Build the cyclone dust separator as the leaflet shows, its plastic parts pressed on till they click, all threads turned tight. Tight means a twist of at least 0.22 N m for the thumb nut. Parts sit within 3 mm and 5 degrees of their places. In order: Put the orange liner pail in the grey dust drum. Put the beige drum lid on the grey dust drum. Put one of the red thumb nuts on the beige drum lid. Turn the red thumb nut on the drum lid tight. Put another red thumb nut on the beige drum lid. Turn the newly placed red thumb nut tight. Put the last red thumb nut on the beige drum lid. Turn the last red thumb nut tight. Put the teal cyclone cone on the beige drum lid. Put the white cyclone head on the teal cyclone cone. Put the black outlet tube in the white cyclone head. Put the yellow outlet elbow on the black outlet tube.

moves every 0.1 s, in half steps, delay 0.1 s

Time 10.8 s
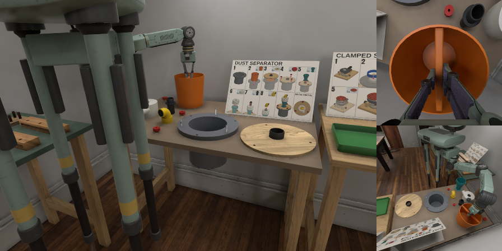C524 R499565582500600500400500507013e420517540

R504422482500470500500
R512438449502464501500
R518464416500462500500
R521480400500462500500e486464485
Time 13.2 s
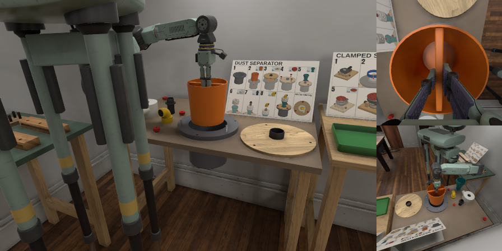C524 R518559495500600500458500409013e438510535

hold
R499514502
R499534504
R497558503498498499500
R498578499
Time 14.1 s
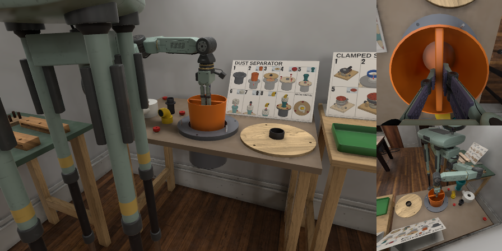C524 R518585495500600500458500409013e439522539

R498582499
R501566498
R501552498
R500540500
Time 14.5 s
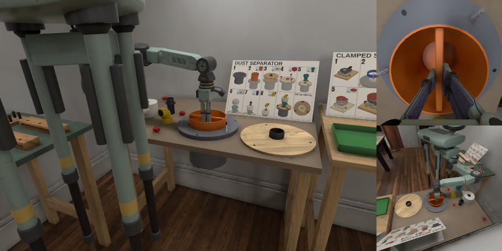C524 R518602495500600500458500409013e440529541

R499532502
R499528502
R498520499
R500514500
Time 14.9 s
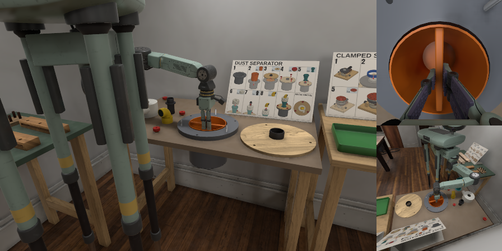C524 R518609495500600500458500409013e441532541

R500510500
R500506500
R500502500
hold
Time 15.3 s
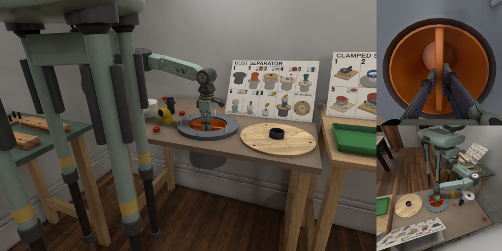C524 R518611495500600500458500409013e441533541

hold
R500500500
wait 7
R500500500500500500529
hold
hold
hold
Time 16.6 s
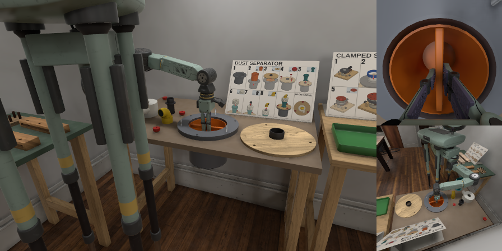C524 R518611495500600500458500409023e441533541

hold
hold
hold
hold
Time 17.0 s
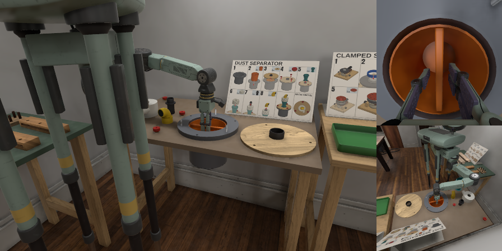C524 R518611495500600500458500409042e441533541

R500496500
R500482500
R501464498500496500500
R501450498500476500500
R503442499500454500500
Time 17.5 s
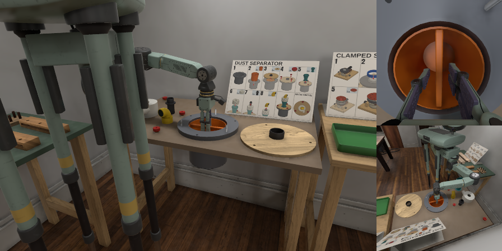C524 R518606495500600500461500408042e440529541

R505452497500434500500
R505464497499422502500
R505468497499416502500
R505468497502416501500
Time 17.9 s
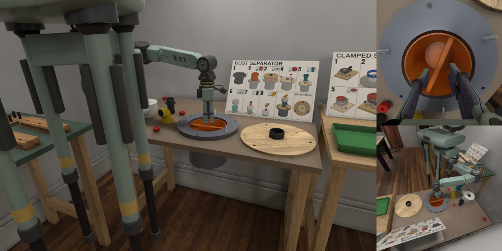C524 R519595495500600500520500402042e441522539

R506468495502416501500
R508468496500414500500
R506468495500416500500
R505466497500414500500e501488496
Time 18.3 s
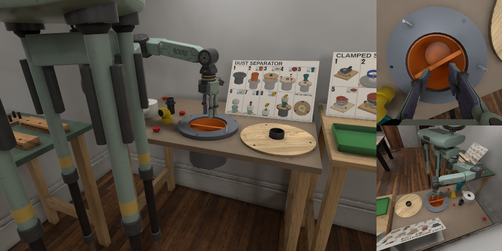C524 R520589494500600500570500428042e441514536

R505468497500418500500e502504501
R505470497500416500500e505498497
R506468495500416500500e507502498
R505470497500420500500e503494497
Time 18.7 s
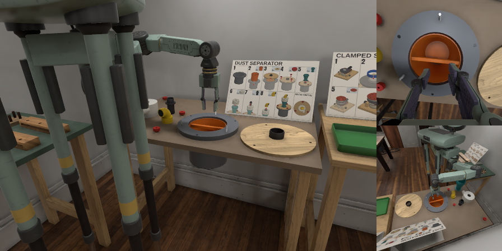C524 R521581493500600500599500484042e442514536

R504476499500432500500e503492497
R505478497500444500500e508508501
R503486497500460500500e506510502
R502492501500474500500e503500499
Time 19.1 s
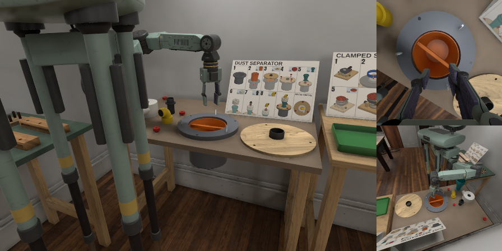C524 R522576492500600500594500534042e443515536

R500496500500488500500
hold
R500500500
hold
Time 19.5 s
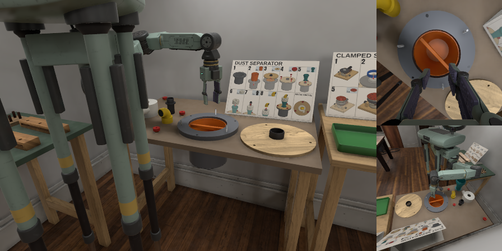C524 R522575493500600500592500539042e443514536

R500496500500502500503
R500480500500508500500
R508468496500518500506
R536478480500532500500
R567496460500544500506
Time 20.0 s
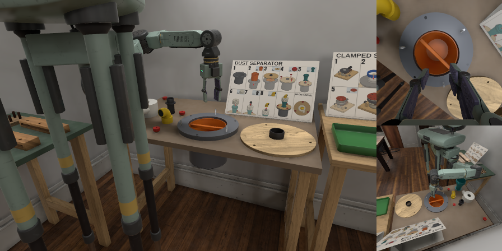C524 R524571492500600500595500530049e446513535

R585512449500548500500
R590520447500548500507
R590522447500548500500
R593524446501550498507
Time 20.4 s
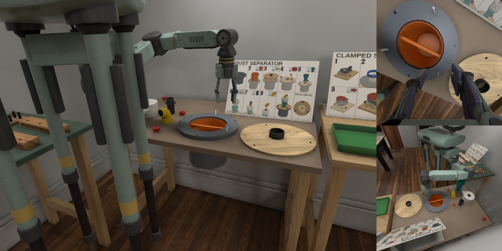C524 R542573481499600500600501494059e468517526

R591524445501548498500
R593524446501548498507
R595522444501548498500
R593524446501548498507
